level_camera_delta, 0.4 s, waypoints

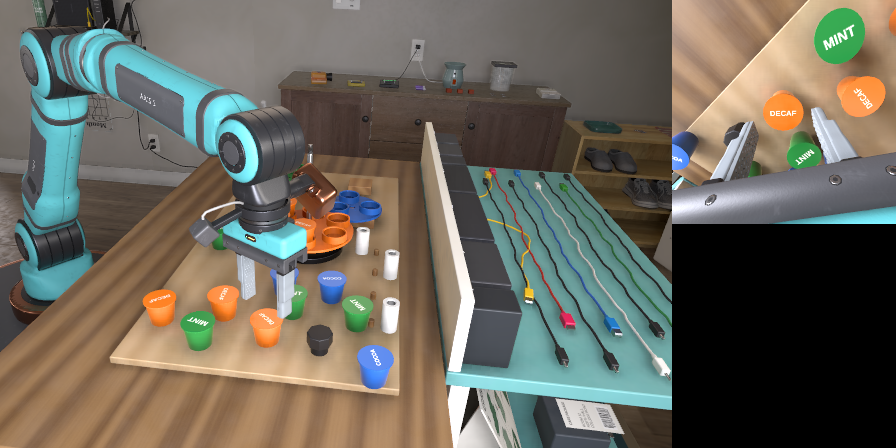R -82 405 562, 0 100 0, -81 0 59, 58. Camera 492, 2 45 89, 100 -4 0

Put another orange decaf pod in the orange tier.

R500532499
